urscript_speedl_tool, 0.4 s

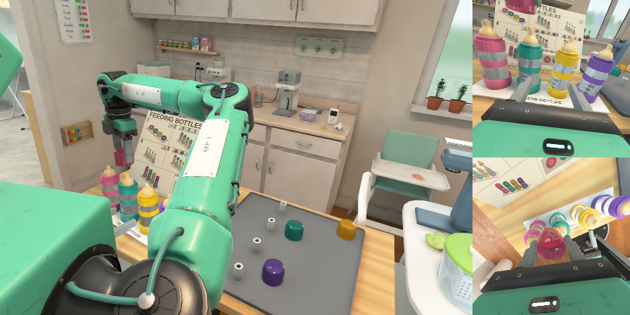R -317 369 769, 0 100 -1, 71 -1 -70, 55. L -295 510 650, 55 10 83, 83 1 -55, 77. Base. Camera 585, 3 42 91, 100 -6 0

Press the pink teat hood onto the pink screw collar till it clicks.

speedl(in_tool([-0.058, -0.137, 0.032, 0.00, 0.00, -0.39]), a=5) # right
rq_move(149) # right
speedl(in_tool([0.000, -0.001, -0.001, 0.00, 0.00, 0.00]), a=5) # left
rq_move(78) # left
set_base([0.000, 0.000, 0.000])
